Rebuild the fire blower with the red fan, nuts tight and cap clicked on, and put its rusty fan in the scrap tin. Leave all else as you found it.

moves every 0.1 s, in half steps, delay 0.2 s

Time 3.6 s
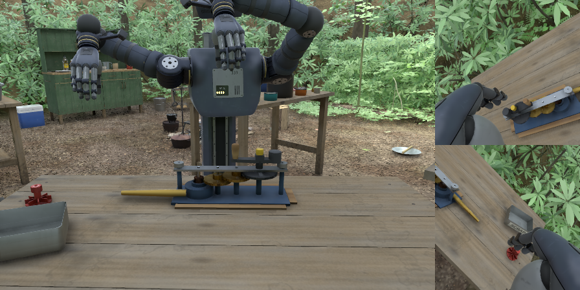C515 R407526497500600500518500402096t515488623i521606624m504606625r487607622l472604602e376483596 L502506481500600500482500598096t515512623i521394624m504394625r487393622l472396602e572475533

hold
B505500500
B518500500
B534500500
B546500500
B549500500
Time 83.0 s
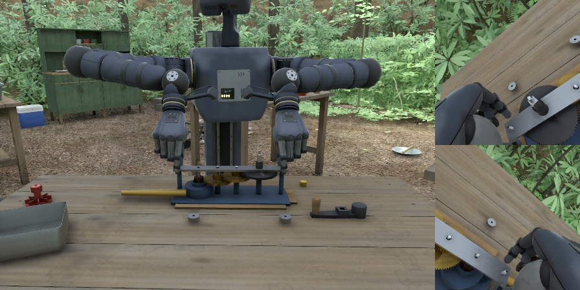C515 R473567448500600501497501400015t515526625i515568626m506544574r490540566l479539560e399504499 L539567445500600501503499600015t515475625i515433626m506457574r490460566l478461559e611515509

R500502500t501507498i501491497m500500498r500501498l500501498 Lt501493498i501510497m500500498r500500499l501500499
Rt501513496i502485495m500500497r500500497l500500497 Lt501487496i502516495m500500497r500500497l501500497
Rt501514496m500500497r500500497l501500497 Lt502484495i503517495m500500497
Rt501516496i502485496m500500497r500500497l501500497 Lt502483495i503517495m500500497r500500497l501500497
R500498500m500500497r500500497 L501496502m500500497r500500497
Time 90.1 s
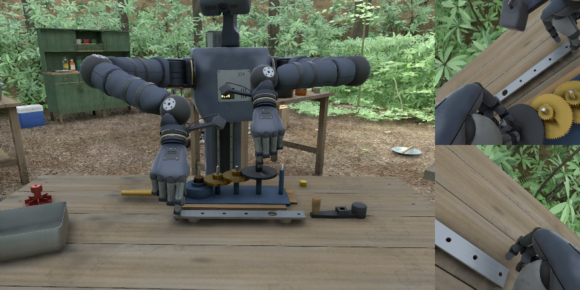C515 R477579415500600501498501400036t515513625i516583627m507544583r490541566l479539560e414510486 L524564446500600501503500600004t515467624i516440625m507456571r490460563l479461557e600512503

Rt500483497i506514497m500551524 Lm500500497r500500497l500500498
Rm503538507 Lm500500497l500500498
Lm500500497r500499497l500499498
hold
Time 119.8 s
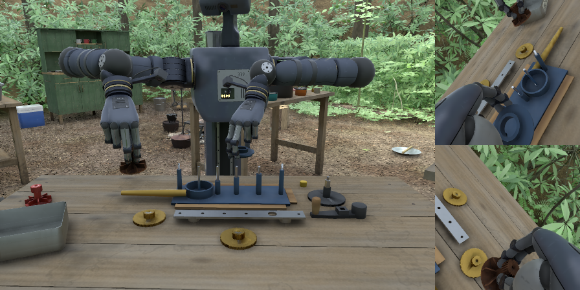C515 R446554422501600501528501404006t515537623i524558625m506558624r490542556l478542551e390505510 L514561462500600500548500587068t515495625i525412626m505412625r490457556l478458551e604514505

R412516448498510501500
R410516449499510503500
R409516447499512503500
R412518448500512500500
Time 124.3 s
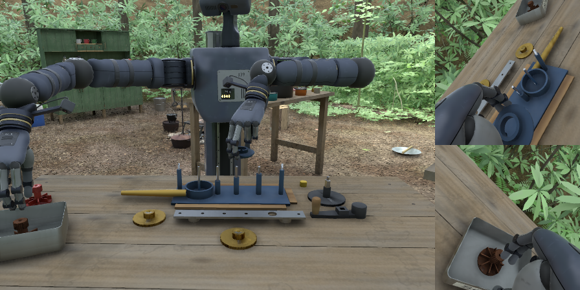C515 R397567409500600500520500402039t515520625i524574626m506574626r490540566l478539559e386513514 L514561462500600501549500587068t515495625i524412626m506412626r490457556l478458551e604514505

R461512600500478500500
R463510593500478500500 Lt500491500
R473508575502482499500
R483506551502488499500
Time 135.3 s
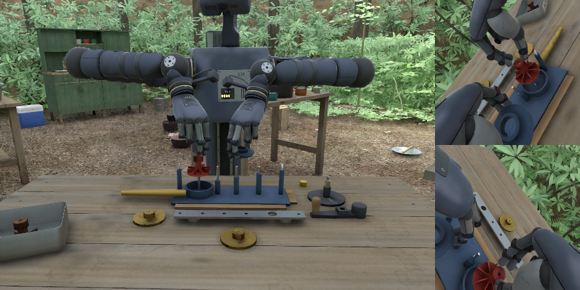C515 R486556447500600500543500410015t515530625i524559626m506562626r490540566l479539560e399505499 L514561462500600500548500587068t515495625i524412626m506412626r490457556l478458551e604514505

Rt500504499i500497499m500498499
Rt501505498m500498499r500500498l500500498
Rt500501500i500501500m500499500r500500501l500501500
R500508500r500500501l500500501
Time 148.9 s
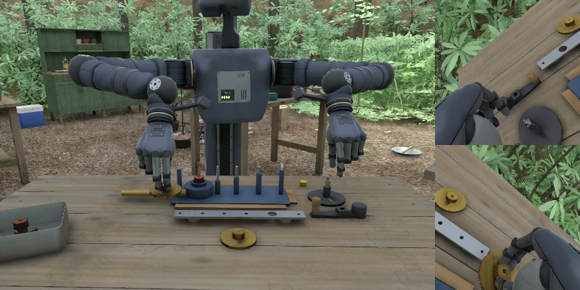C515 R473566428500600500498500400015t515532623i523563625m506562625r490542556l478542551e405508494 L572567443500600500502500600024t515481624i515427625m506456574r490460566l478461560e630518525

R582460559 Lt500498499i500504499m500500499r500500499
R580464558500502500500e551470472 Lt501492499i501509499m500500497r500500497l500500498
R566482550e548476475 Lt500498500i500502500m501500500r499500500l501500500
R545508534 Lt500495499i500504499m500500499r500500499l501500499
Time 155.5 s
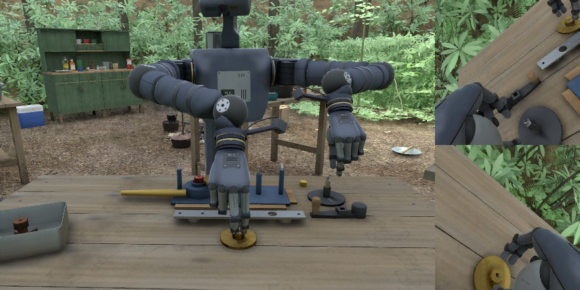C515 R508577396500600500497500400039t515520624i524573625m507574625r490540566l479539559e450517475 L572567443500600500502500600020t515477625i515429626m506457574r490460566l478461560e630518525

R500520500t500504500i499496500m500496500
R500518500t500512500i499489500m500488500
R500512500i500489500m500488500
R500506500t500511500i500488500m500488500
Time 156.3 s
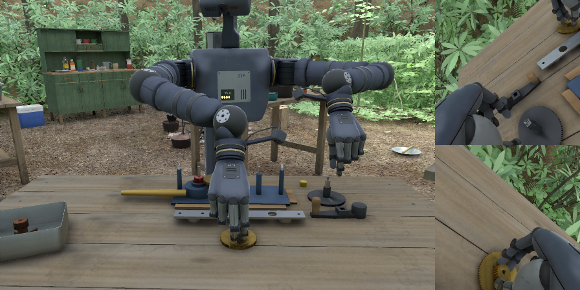C515 R508582396500600500497500400018t515530625i524562626m507562626r490540566l479539559e450520475 L572567443500600500502500600020t515477625i515429626m506457574r490460566l478461560e630518525

Rt502516495r500500497l501500497
R500498500t502517495i498490497m500491497r500500497
R500492500i499490497l501501498
R499482503m500492497r500500497l500500498
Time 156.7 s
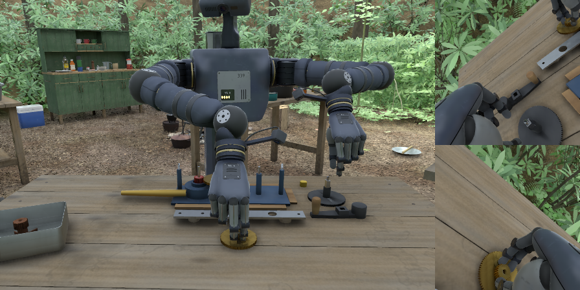C515 R508583396500600500497500400015t515531624i523562625m506561625r490540562l479539556e450520475 L572567443500600500502500600020t515477625i515429626m506457574r490460566l478461560e630518525

R499462515l500500498
R502446533t501517494r500501497l500500498
R504442561e456456508
R503450582r500501498l500501498e450456510
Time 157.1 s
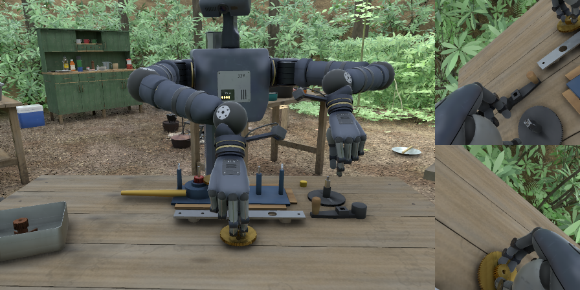C515 R508578398500600500497500400015t515531624i524562625m506561625r490540559l479540554e447516476 L572567443500600500502500600020t515477625i515429626m506457574r490460566l478461560e630518525

R503458593e451464512
R504462597e456466514
R505462599r499501499l500501499
R504462601
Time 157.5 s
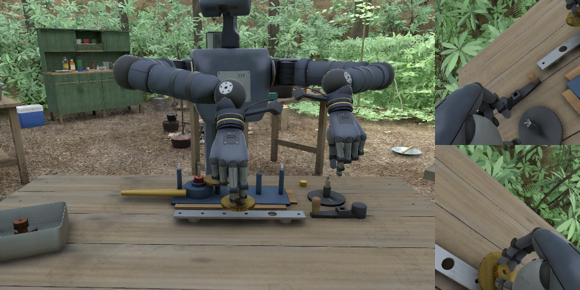C515 R509568416500600499497500400015t515532624i524562625m506561625r490541557l478541552e437508478 L572567443500600500502500600020t515477625i515429626m506457574r490460566l478461560e630518525

R504462601
R504466597
R504480578e489482506
R504496556e497486503
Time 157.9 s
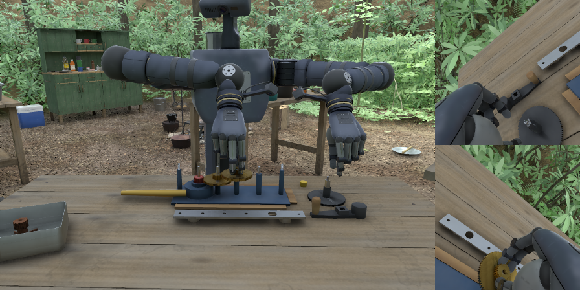C515 R509560437500600499497499400015t515532624i524562625m506561625r490542556l478542551e431503480 L572567443500600500502500600020t515477625i515429626m506457574r490460566l478461560e630518525

R502506529
R502508510
hold
hold
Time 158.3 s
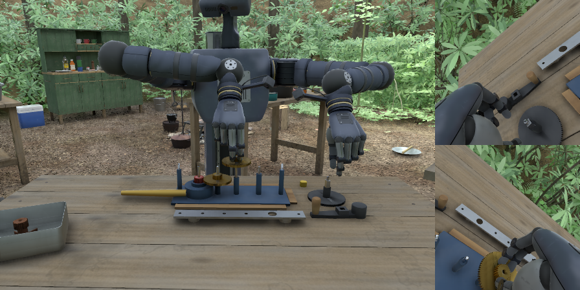C515 R510560447500600500497500400015t515532624i524562625m506561625r490542556l478542551e430502481 L572567443500600500502500600020t515477625i515429626m506457574r490460566l478461560e630518525

hold
R500500500
R500504500
R500508500
R501508502
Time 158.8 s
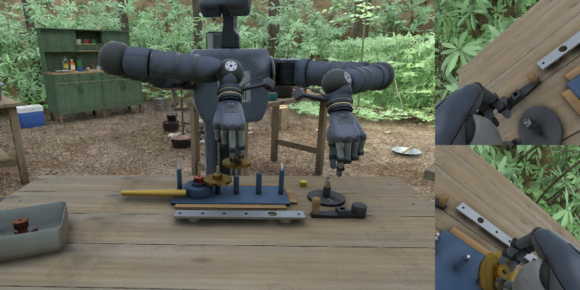C515 R510560447500600500497500400015t515532624i524562625m506561625r490542556l478542551e430502481 L572567443500600500502500600020t515477625i515429626m506457574r490460566l478461560e630518525

R501510502
R501510502
R500510500
R500508500
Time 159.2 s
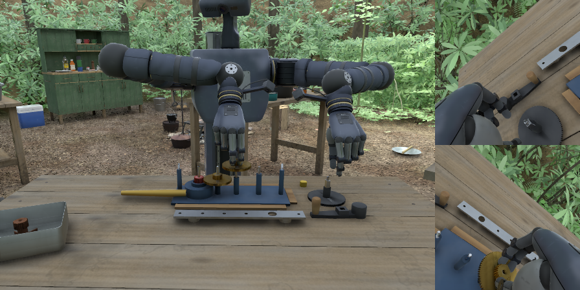C515 R510563447500600500497500400015t515532624i524562625m506561625r490542556l478542551e430503480 L572567443500600500502500600020t515477625i515429626m506457574r490460566l478461560e630518525

R500510500
R501510502
R501510502
R500510500
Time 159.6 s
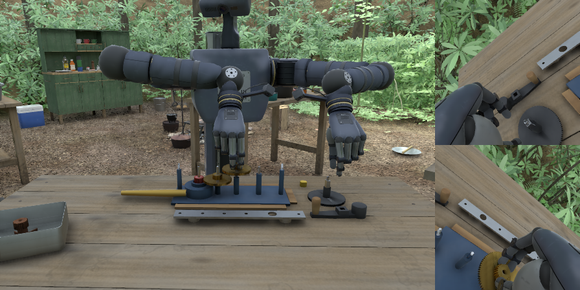C515 R510565447500600500497500400015t515532624i524562625m506561625r490542556l478542551e431505480 L572567443500600500502500600020t515477625i515429626m506457574r490460566l478461560e630518525

R500510500
R500508500
R498510501t500515496r500501499
R498508501t500507499i499496499m500497499
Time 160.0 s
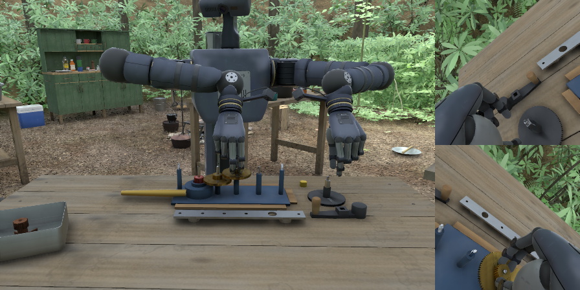C515 R510568447500600500497500400015t515532624i524562625m506561625r490542556l478542551e431506480 L572567443500600500502500600020t515477625i515429626m506457574r490460566l478461560e630518525

Rt501500500i500501500m500501500r500499500
R501500502t501499499i500502500m500502500r500499501
Rt500498499i500503500m500503500
Rt500497500i500504500m500504500
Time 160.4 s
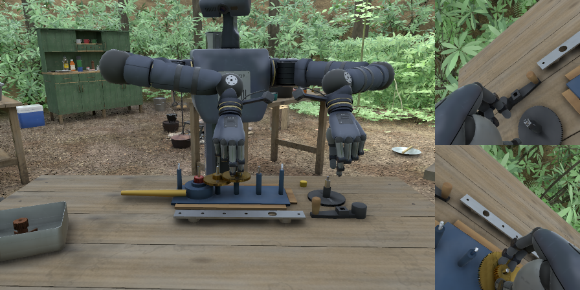C515 R510569447500600500497500400018t515530624i524563626m506562626r490542556l478542551e431507480 L572567443500600500502500600020t515477625i515429626m506457574r490460566l478461560e630518525

R500500500t500491501i500509500m500511500r500499502l500499501
Ri500508500r500499506l501498505
Rt500494500l500499504
hold
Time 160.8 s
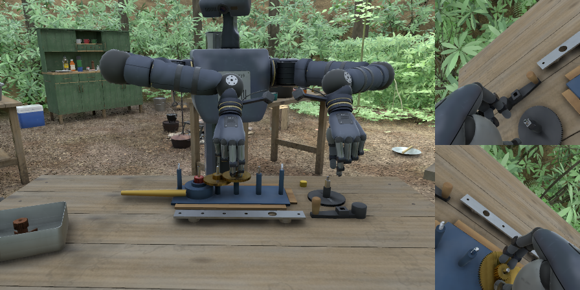C515 R510569447500600500497500400032t515524624i524570626m506570626r490541558l478541552e431507480 L572567443500600500502500600020t515477625i515429626m506457574r490460566l478461560e630518525

Rr500500502l500500502
Rr500500502
Rr500500502
Rr500500502l501500502
Rr500500502
hold
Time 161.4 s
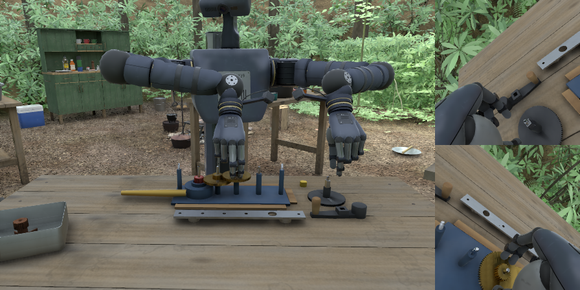C515 R510569447500600500497500400039t515520624i524574625m506574626r490541565l479540558e431507480 L572567443500600500502500600020t515477625i515429626m506457574r490460566l478461560e630518525

Rl500499501
hold
R500488500 L487500499
R500470500 L468500495
R484462485e482478509 L468500495500502500500
R461464465e465482515 L484500497
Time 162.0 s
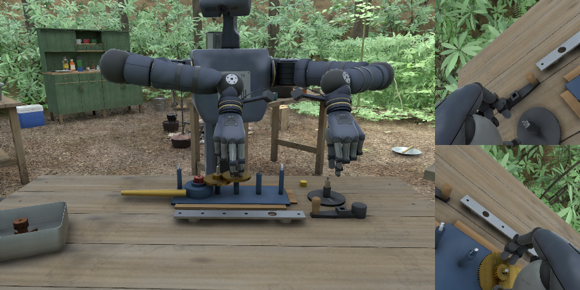C515 R510566447500600500497500400039t515520624i524574625m506574626r490541566l478539559e430506480 L569567442500600500502500600020t515477625i515429626m506457574r490460566l478461560e628518523

R442486447e456496519
R431514436e451516518
R426536428e457526516
R423546426e460524517
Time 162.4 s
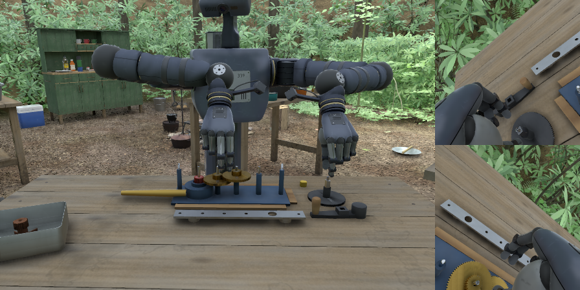C515 R499563436500600500497500400039t515520624i524574625m506574626r490540566l478539559e422505483 L567567442500600500503500600020t515477625i515429626m506457574r490460566l478461560e627518522

R424546430
R428542433
R438536444
R455526459
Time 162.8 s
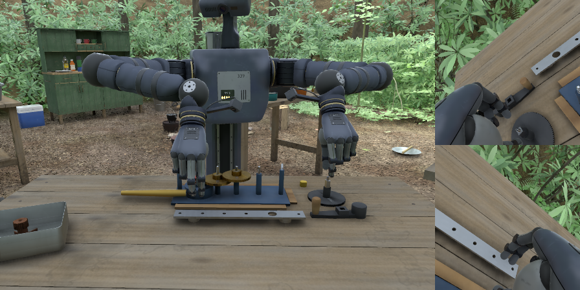C515 R484573421500600501497501400039t515520624i524574625m506574626r490541566l478539559e415510486 L567567442500600500503500600020t515477625i515429626m506457574r490460566l478461560e627518522

R476514477
R492504490
hold
R501498502
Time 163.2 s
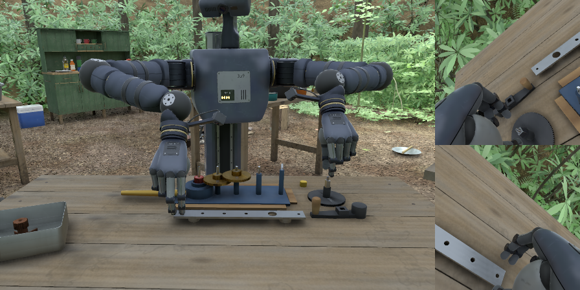C515 R477577415500600500497500400039t515520624i524574625m506574626r490541566l478539559e414513487 L567567442500600500503500600020t515477625i515429626m506457574r490460566l478461560e627518522

hold
L500512500
R500500500 L500530500
L500546500
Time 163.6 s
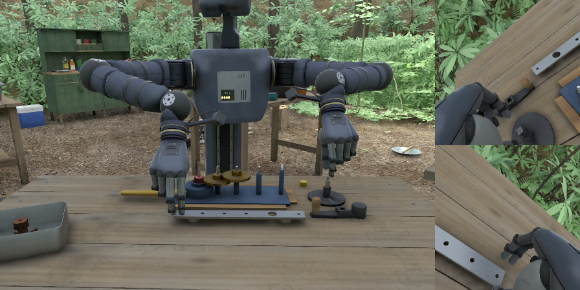C515 R477577415500600500497500400039t515520624i524574625m506574626r490541566l478539559e413513487 L567568442500600500503500600020t515477625i515429626m506457574r490460566l478461560e627518522

L500552500t500496500i500503500
L499544498t500493500i500506500
L498530501t500493500i500506500
L498516501t500494500i500506500
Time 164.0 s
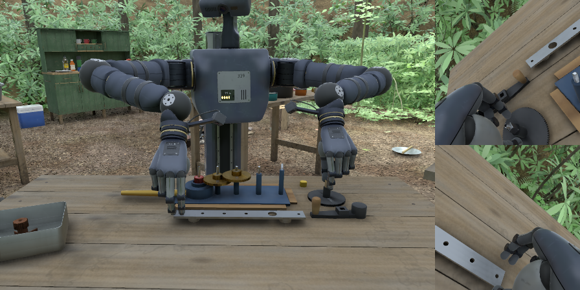C515 R477577415500600500497500400039t515520624i524574625m506574626r490541566l478539559e413513487 L567578442500600500503500600015t515474625i515432626m506457574r490460566l478461560e627523522

Lt500495500i500506500
Lt499495500i500506500
Lt500500499i501507499
Lt500494498i501506498
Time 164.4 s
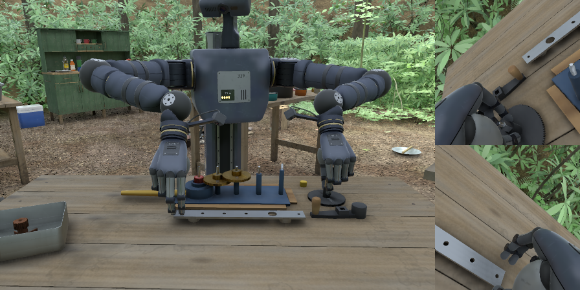C515 R477577415500600500497500400039t515520624i524574625m506574626r490541566l478539559e414513487 L567580442500600500503500600006t515469625i515438626m506457574r490460566l478461560e626524522

Lt501486496i502512496m500500497r500500498l501500498
Lt501482495i502514495r500500497
Rt500498501i499503501m500498499 Lt501484495i502513495m500500497r500500497l501500497
Rt500490502i498512502m499486491 Lm500500497r500500497
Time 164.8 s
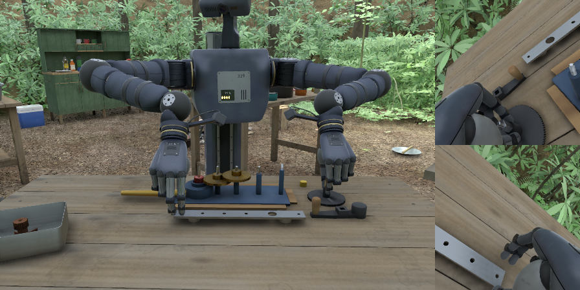C515 R477577415500600500497500400039t515520624i524574625m506574626r490541566l478539559e414513487 L567580442500600500503500600005t515468625i516440626m506456572r490460564l479460558e626524522

Rt500479501i495523501m499473473 Lm500500497r500500497l501500498
Rt500474498i494526497m500474462 Li502513496m500500497r500500497l500500498
Rt500479497i493518496m501488465
Ri498508497m500496481 Lt501486496m500500497r500500497l500500498
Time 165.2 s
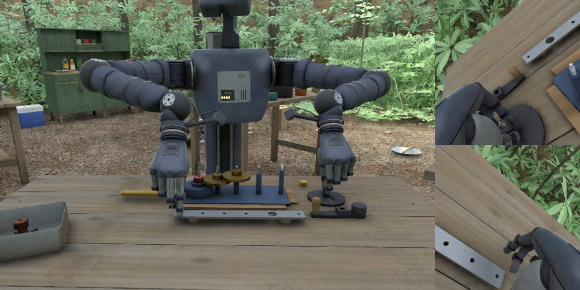C515 R477577415500600500497500400058t515500626i519598627m505547598r490541566l478539559e413513487 L567580442500600500503500600004t515467624i516440626m506456569r490460561l479460555e626524522

Ri498505498m501499490
Rm500499494 Li502514495m500500497r500499498l500499498
Rt500501500i498498500 Lt502487496i502513496m500500497r500499498l500499498
Rt500509501i499490501m500500499 L500494500t501491497i501509497
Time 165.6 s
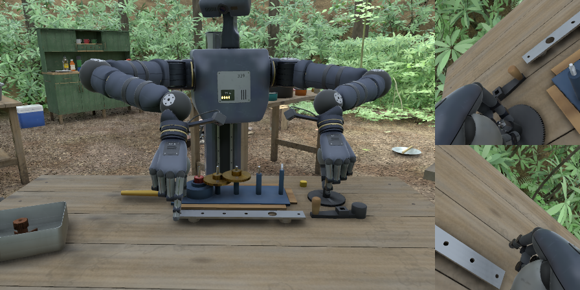C515 R477577415500600500497500400070t515488623i516603625m506543576r490541566l478539559e413513487 L567580442500600500503500600005t515467625i516440626m506456565r490460558l479460553e626524522

Rt500515501i500489500 L500486500m500499498r500499499l500499499
Rt500515501 L498462501t501490497r499498499
Rt500513500i500497498 L492438501t501488497i502511497
Rt500513500i500492499 L478420504t501486496i502513496
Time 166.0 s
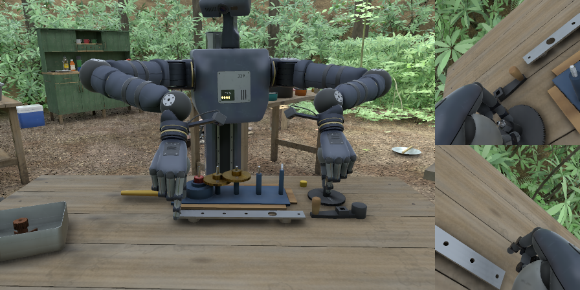C515 R477577415500600500497500400049t515502624i515590626m506543574r490541566l478539559e413513487 L567577442500600500503500600006t515468624i515440626m507455563r490459556l478459551e627522522

Rt500511500i500488500 L459416505t502484495i503515494r500499500
Rt500504500i500489500 L440426506t502483494i503517493
Rt500502500i500495500 L422440508t502481494i503519493
Rt500502500i500498500 L408454511t502481493
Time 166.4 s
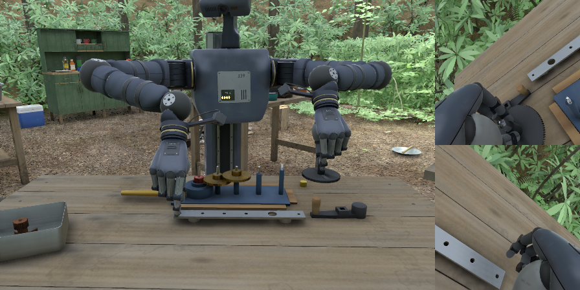C515 R477577415500600500497500400031t515515624i515579625m506543574r490541566l478539559e414513487 L559561442500600500503500600005t515467624i516440625m507455562r490457556l478458551e623515518

Rt500498500 L397466511501500497500
Rt500504499i500493499m500500499 L394476512
Rt500501500i500499500m500501500 L395482512500500500500
Rt500502500 L416500510
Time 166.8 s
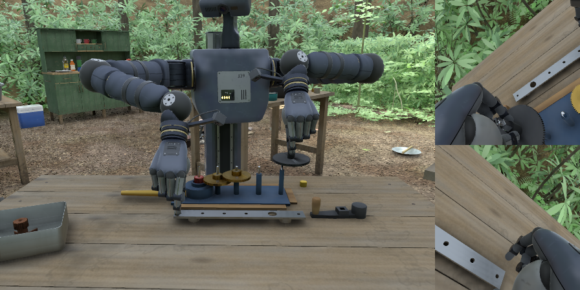C515 R477577415500600500497500400029t515516624i515575625m506543574r490541566l478539559e414513487 L538553444501600501503499600004t515467624i516440626m507455562r490457556l478458551e609510508

L445522508
L474528505
L492518501
hold
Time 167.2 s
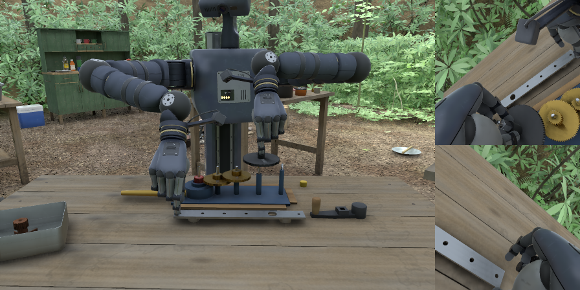C515 R477577415500600500497500400028t515517624i515576625m506544574r490541566l478539559e413513487 L524556446501600501503499600004t515467624i516440626m507455562r490457556l478458551e600511503

hold
hold
hold
L501498502
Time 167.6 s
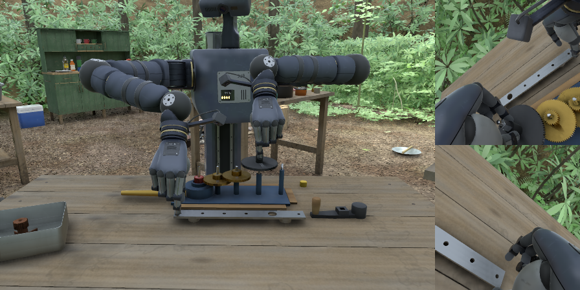C515 R477577415500600500497500400028t515517624i515576625m506544574r490541566l478539559e414513487 L524557445500600500503500600004t515467624i516440626m507455562r490457556l478458551e600511503

L501500504496500501500
L500504506494500502500
L500506504494500502500
L499508503
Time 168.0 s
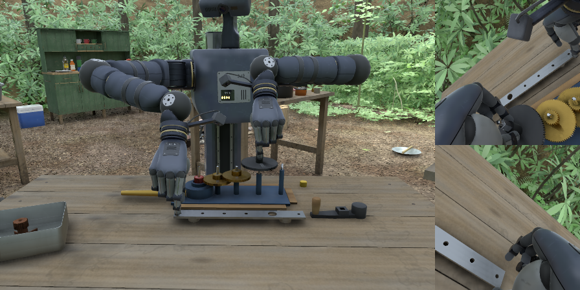C515 R477577415500600500497500400028t515517624i515576625m506544574r490541566l478539559e413513487 L524558446500600498503502600004t515467624i516439626m507455562r490457556l478458551e600512503

L501510502
L500510500t503482494i503520492
L500508500
L501508502
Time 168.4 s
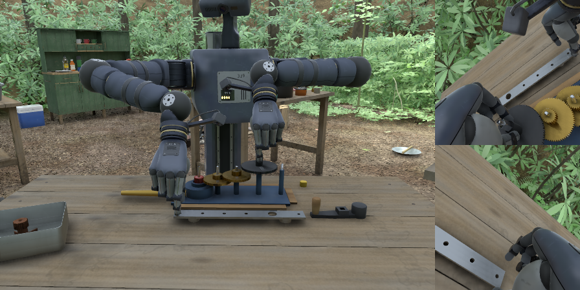C515 R477577415500600500497500400028t515517624i515576625m506544574r490541566l478539559e413513487 L524560446499600497503503600004t515467624i515440626m507455562r490457556l478458551e601513503

L501510502
L501510502
L498510501t501489497i502512496
Lt500498500i500502500
